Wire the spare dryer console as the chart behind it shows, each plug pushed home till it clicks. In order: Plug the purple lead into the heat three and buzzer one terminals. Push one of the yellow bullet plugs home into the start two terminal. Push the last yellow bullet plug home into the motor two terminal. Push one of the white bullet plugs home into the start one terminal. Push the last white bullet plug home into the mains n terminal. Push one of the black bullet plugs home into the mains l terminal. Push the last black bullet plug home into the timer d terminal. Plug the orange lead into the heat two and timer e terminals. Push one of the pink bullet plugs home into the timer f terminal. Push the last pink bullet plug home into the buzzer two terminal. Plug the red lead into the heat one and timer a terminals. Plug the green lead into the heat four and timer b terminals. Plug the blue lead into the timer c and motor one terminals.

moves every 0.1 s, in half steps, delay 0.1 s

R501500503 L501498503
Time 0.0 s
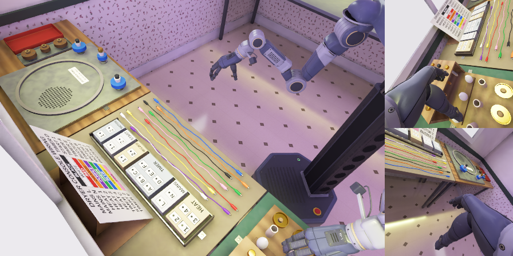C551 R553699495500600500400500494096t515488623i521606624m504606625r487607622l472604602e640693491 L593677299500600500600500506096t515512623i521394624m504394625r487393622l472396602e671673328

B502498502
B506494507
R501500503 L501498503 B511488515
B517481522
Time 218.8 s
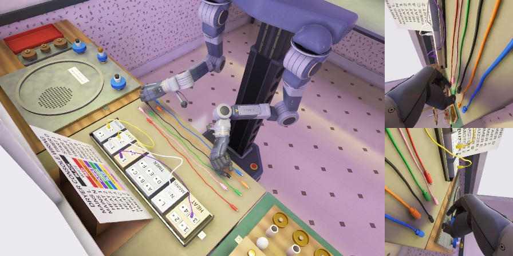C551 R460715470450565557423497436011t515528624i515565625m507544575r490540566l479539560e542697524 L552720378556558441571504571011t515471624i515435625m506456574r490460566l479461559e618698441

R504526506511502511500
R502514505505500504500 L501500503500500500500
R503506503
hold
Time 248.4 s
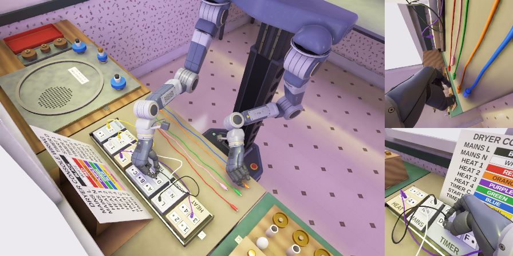C551 R482707365545585473445503417000t515535624i517556626m507545563r490542556l478542551e507682468 L569720368563557447562504578012t514472624i515434626m507456574r490460566l479461560e623696450

R498500506490506487500
R499500502496504494500
hold
Rt503516495
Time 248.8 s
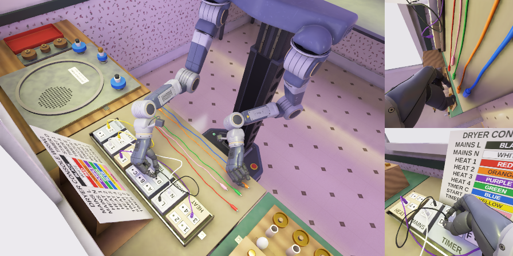C551 R481707365551579466442503419000t515535624i517556626m507545563r490542556l478542551e508684470 L569720368563557447562504578012t514472624i515434626m507456574r490460566l479461560e623696450

hold
R501498503
hold
hold
R503502503496498499500
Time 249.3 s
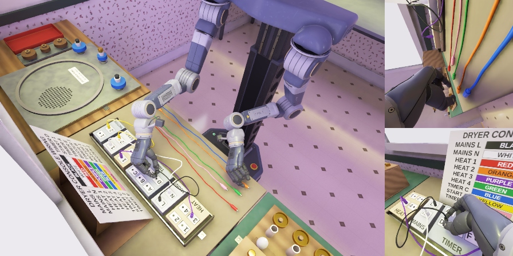C551 R481707365551579466442503419000t515535624i517556626m507545563r490542556l478542551e508684470 L569720368563557447562504578012t514472624i515434626m507456574r490460566l479461560e623696450

R504506501492498499500
R501506503
R501506503498500499500t503515495
R502506501
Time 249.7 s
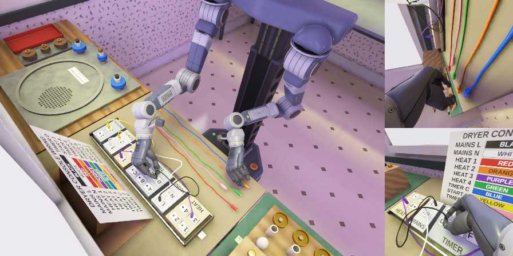C551 R482708365552578464442500418000t515535624i517556626m507545563r490542556l478542551e508685471 L569720368563557447562504578012t514472624i515434626m507456574r490460566l479461560e623696450

R502506501
R501504503
R501506503
R501508503
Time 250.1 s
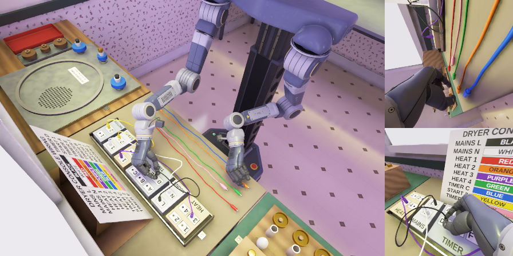C551 R482709365552577463442500418000t515535624i517556626m507545563r490542556l478542551e508685471 L569720368563557447562504578012t514472624i515434626m507456574r490460566l479461560e623696450

R503510503
R503512503
R503514503
hold
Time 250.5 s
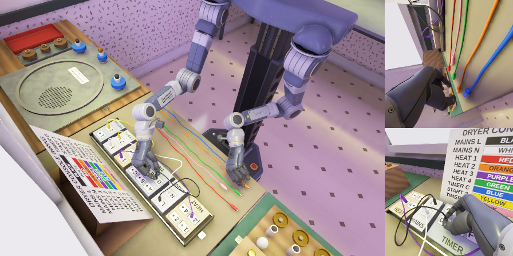C551 R482710365552577463442500418000t516535624i517556626m507545563r490542556l478542551e509686472 L569720368563557447562504578012t514472624i515434626m507456574r490460566l479461560e623696450

hold
hold
R504508501t501508497i501492497
R504506501t499500500i500499500
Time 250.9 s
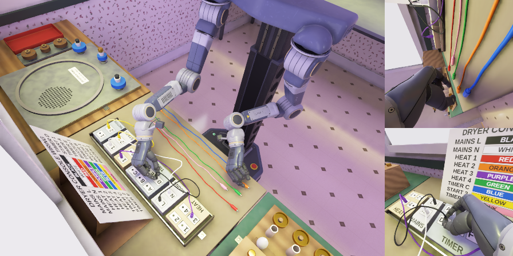C551 R481711365552577463442499419000t517535624i517556626m507545563r490542556l478542551e509686472 L569720368563557447562504578012t514472624i515434626m507456574r490460566l479461560e623696450

R503504503t500498500i500501500
R503500503t500497500i500503500
R504494501t500496500i500503500
R504488501t499496500i499506499m500500502r500499502l500499501
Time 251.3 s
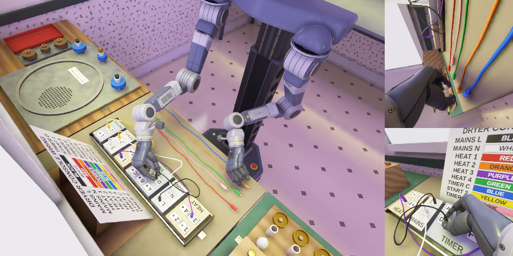C551 R482711365552577464442500418004t517533624i517558626m507545563r490542556l478542551e509686472 L568720368563557447562504578012t514472624i515434626m507456574r490460566l479461560e623696450

R503482503t499499500m500501504r500497503l500498505
R501478503t499500500i499503500m500499505r500498506l500499504
R501482503m500498507r500499504l501498504
R501488503m500498506r500500503l501499504
